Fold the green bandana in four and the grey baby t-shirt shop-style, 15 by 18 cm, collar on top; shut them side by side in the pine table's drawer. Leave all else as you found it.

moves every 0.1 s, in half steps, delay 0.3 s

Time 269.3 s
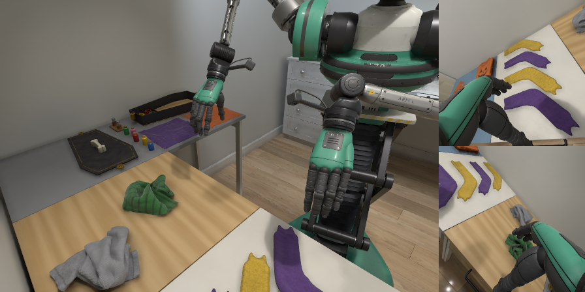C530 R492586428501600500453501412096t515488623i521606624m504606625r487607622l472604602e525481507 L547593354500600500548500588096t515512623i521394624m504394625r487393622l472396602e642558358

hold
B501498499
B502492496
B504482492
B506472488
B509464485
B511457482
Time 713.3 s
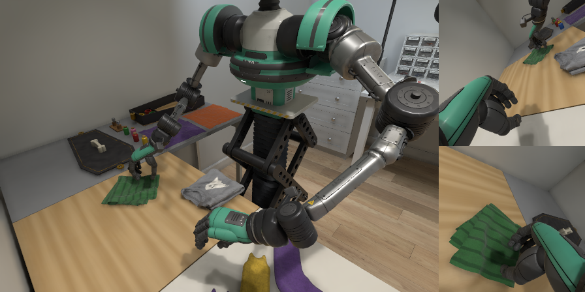C530 R426634429496600500400496496037t515521625i521573625m504573625r488573621l473575609e459590517 L491622347463591518582541460020t515470624i521436625m504436625r488435622l472434609e592556367

R486478511500462500500
R486484511501462499500t500506500i500496500m500496500r500496500l500497500
R487494510500462497500i500490500m500490500r500490500l500491500
R487498507500462497500t500506500i500495500m500493500r500490500l500490500
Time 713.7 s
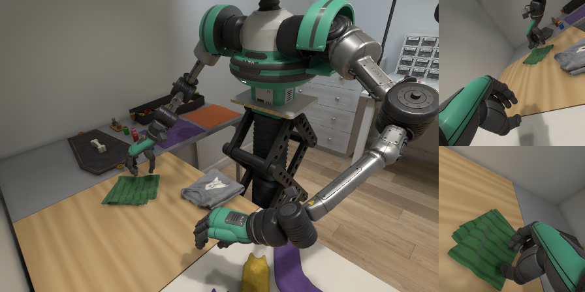C530 R425630431496600499403496475036t515521625i521572625m504572625r488573621l473575610e454586523 L491622347463591518582541460020t515470624i521436625m504436625r488435622l472434609e592556367

R489500506500462500500t500506500i500494500m500495500r500495500l500495500
R489498506500462500500t500505500m500497500r500498500l500497500
R489498506501462499500t500504499m500499500
R487498507501462499500m500499500
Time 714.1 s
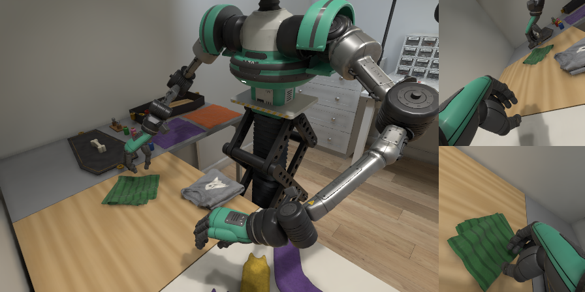C530 R423628432498600499413497450023t515527625i521565625m504564625r488564622l473567610e450580532 L491622347463591518582541460020t515470624i521436625m504436625r488435622l472434609e592556367

R489500506501462499500m500499500
R490502507501462499500t499500500
R490502507501462499500
R490500507500462497500
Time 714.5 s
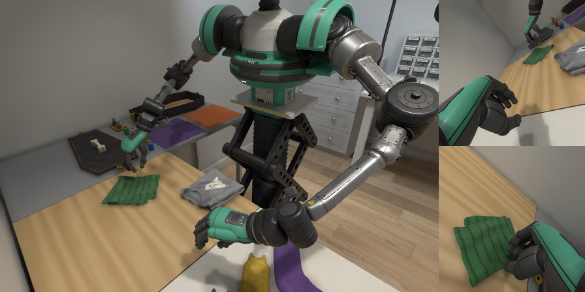C530 R420628433498600499430498429015t516532624i521562626m504562625r488562621l473564610e446574537 L491622347463591518582541460020t515470624i521436625m504436625r488435622l472434609e592556367

R490500504500462497500
R490500504501462499500
R492500506500462500500
R490500504500464500500
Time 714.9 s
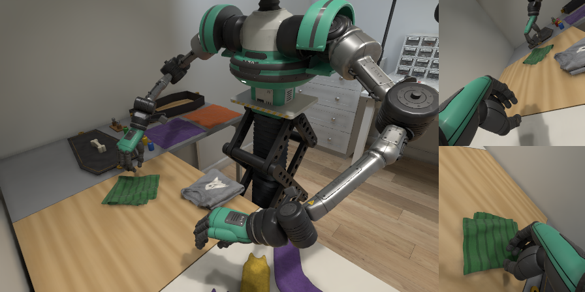C530 R418628435499600500451499413014t515532624i521562626m504561625r488562621l473564610e443568540 L491622347463591518582541460020t515470624i521436625m504436625r488435622l472434609e592556367

R492500506500468500500
R493500504501472499500
R494500503501478499500
R497502500500486500500
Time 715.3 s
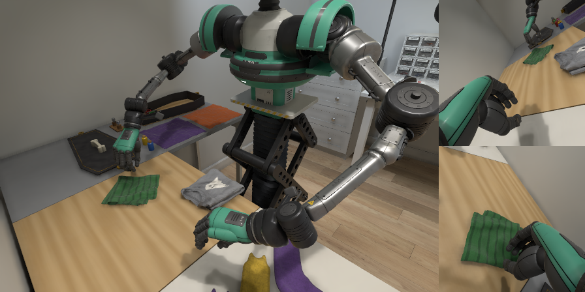C530 R416628436500600500478500402014t515532624i521562626m504561625r488562621l473564610e440563540 L491622347463591518582541460020t515470624i521436625m504436625r488435622l472434609e592556367

R500500500500494500500e496492499
hold
hold
hold
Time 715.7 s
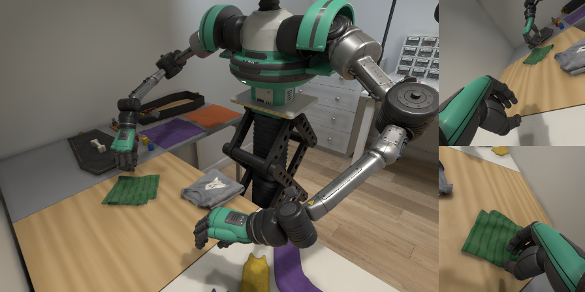C530 R415629436500600500491500400014t515532624i521562626m504561625r488562621l473564610e439563539 L491622347463591518582541460020t515470624i521436625m504436625r488435622l472434609e592556367

R500500500
Lt509496500i500491502m500497501
Lt534482494i502468500m500483504r499490502l500497500
Lt548463481i504441487m500451502r498468502l496484499
Lt540449465i504440477m501425483r496440490l491464492
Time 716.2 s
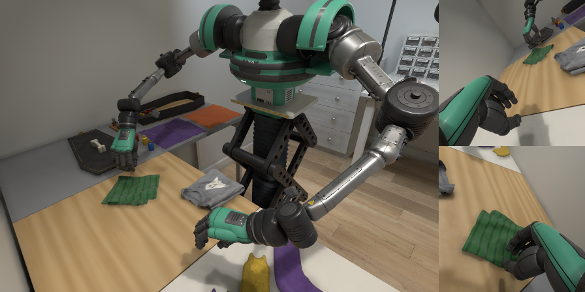C530 R416629436500600500492500400014t515532624i521562626m504561625r488562621l473564610e439562539 L491622347463591518582541460020t515470624i521436625m504436625r488435622l472434609e592556367

Lt508444457i503460478m501434473r496435475l489457483
Lt491461468i501482487l493466482
Lt494483485i501492492m500491492r500489492l498484489
Lt497497497i498503503m500505504r500500499l500492493
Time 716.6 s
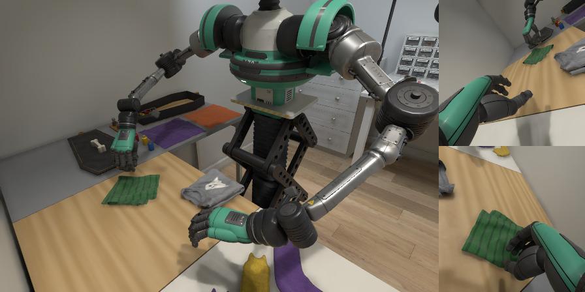C530 R416629436500600500492500400014t515532624i521562626m504561625r488562621l473564610e439562539 L491622347463591518582541460040t565436607i525379615m503385627r485400624l468416608e592556367

Lt499511508i492530521m499536520r501517512l500501500
Lt490525513i491562525m500583509r503560515l503530514
Lt478538509i494572516m502593473r506591486l512569503
Lt467544496i498555503m503563454r506575453l515572473
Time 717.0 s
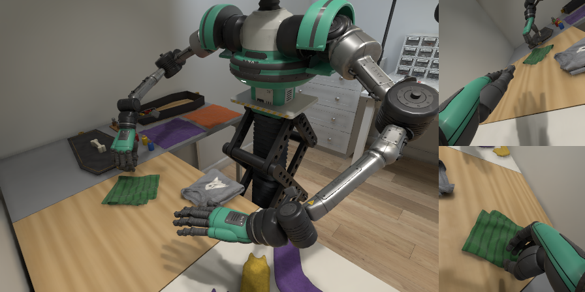C530 R416629436500600500492500400014t515532624i521562626m504561625r488562621l473564610e439562539 L491622347463591518582541460028t561400576i526362604m504352607r483362604l461382591e592556367

Lt474532492i500528497m502522464r504535450l509544458
Lt486516493i500510498l506512469
Lt495505498m500502493r500500492l503501491
Lt497503499i501506498m500500495l501500496
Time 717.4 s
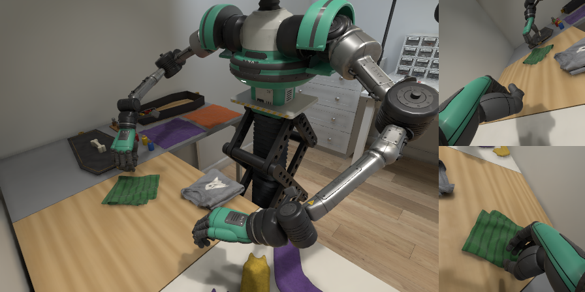C530 R416629436500600500492500400014t515532624i521562626m504561625r488562621l473564610e439562539 L491622347463591518582541460000t532444585i516442627m506454586r490458582l473458581e592556367

R500500497 L490500510i500503499m500500496r500500499
R499500493500502500500 L479500524i500504499
R498500487500504500500 L462500541500498500500l500500499
R497500483500506500500 L448500556
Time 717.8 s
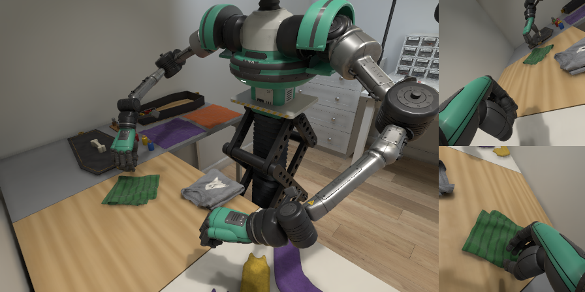C530 R416629436500600500492500400014t515532624i521562626m504561625r488562621l473564610e439562539 L491622347463591518582541460000t523454581i517449626m506457576r490460567l477462562e592556367

R496500479500506500500 L435502568500496500500
R496500476500506500500 L428502575501496501500
R497502475500508500500 L427502577500496503500
R500502475500508500500 L430504577499496501500
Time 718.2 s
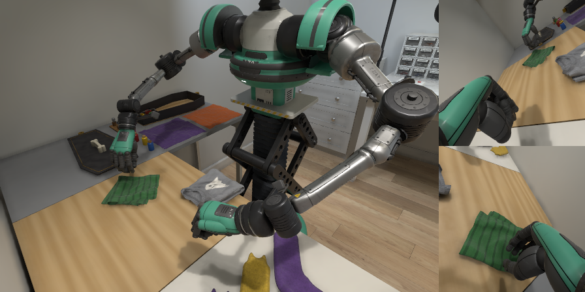C530 R415629434500600500489500401014t515532624i521562626m504561625r488562621l473564610e439563537 L484622354463591517583540461000t521455580i517452625m506456574r490460566l477462560e590557367

R498502476500508500500 L433504574499496501500
R498502476499508501500 L434504570501496501500
R498504479500508500500 L438506563501494501500
R501506479500508500500 L441508560
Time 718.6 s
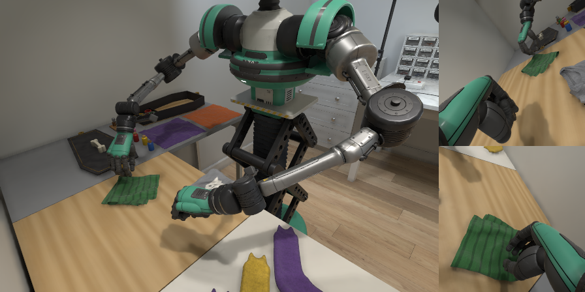C530 R415629428501600500484500401014t515532624i521562626m504561625r488562621l473564610e439566532 L468623371462591516584541464000t521455580i517452624m506456574r490460566l477462560e580559366

R500504480500508500500 L444508554499496501500
R501504479499508501500 L448508550499496501500
R501504482499508501500 L452508543499494501500
R503506483500508500500 L454508539
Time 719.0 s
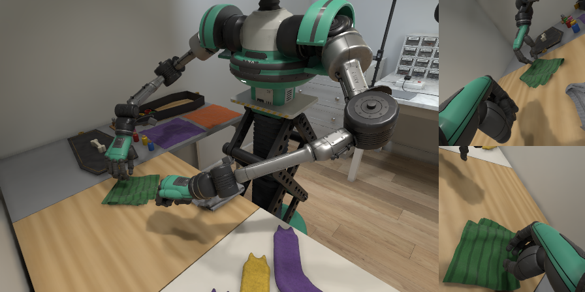C530 R414630424501600500479500402014t515532624i521562626m504561625r488562621l473564610e439568529 L457624382461591516585542466000t521455580i517452624m506456574r490460566l477462560e572560366

R503506483500506500500 L456512536500496500500
R504506482500506500500 L456516533
R504508482 L458518531500498500500
R504510482501504501500 L459522530500498500500
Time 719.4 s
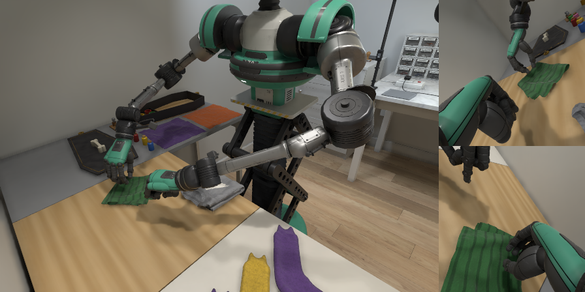C530 R415631421500600500473500404014t515532624i521562626m504561625r488562621l473564610e440570525 L447626392460591514585542469000t521455580i517452624m506456574r490460566l477462560e562559367

R506512483500506500500 L463526529
R507512484500506500500 L466528526499496501500
R504512487500506500500 L472528520
R504512490 L477528517500498500500
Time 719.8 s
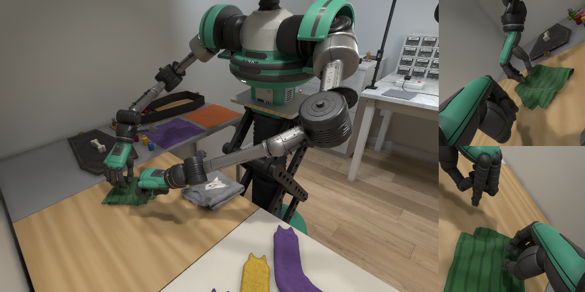C530 R415633417500600500470500405014t515532624i521562626m504561625r488562621l473564610e440573522 L438630398461591514586542470000t521455580i517452624m506456574r490460566l477462560e552560371

R504514493499504501500 L485524510500498500500
R503514497500504500500 L490520507
R501514499 L494518503
R500512500 L499518501
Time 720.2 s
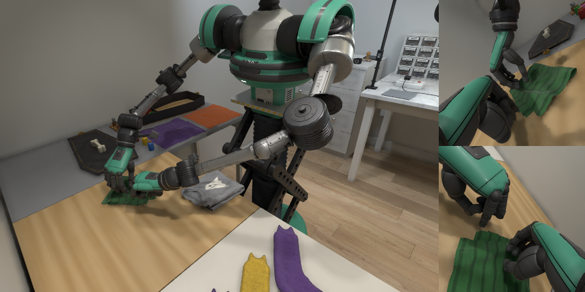C530 R416635414501600500467501406014t515532624i521562626m504561625r488562621l473564610e442575519 L432635402460591513586542471000t521455580i517452624m506456574r490460566l477462560e546565377

R500512500 L500514500
R500512500 L500512500
R500510500 L500508500
R500508500 L500506500
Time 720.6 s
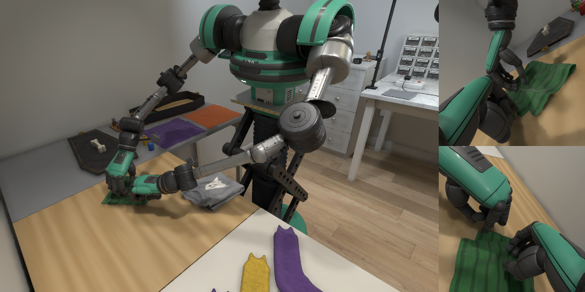C530 R416638413501600500465501406014t515532624i521562626m504561625r488562621l473564610e443576518 L430639403460591513586542472000t521455580i517452624m506456574r490460566l477462560e545569380

hold
hold
L500500503
hold
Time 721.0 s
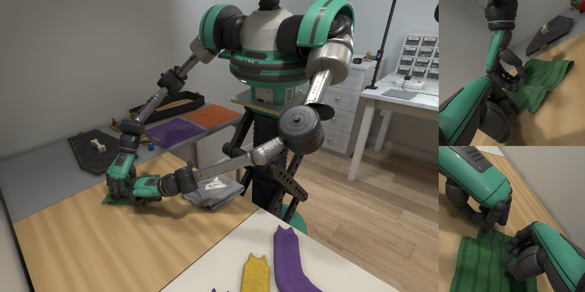C530 R416640413501600500465500406014t515532624i521562625m504561625r488562621l473564610e443576517 L430641403460591513586542472000t521455580i517452624m506456574r490460566l477462560e545571382

Ri501500500 L499500504
L499500504
L499500507
Li500499500
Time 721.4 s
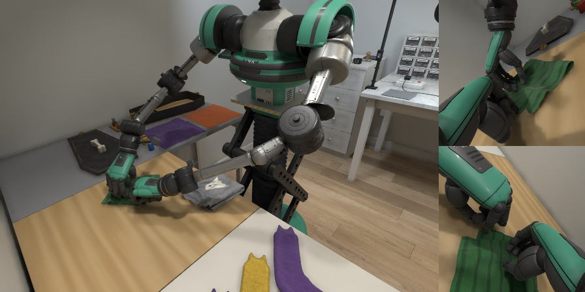C530 R416640413500600500465500406014t515532624i521561625m504561625r488562621l473564610e443576517 L430641404460591513586542472000t521455580i517452624m506456574r490460566l477462560e545571382

Rt500500501 L499502504
L500504503
L500504503
Ri499500500 L501506501
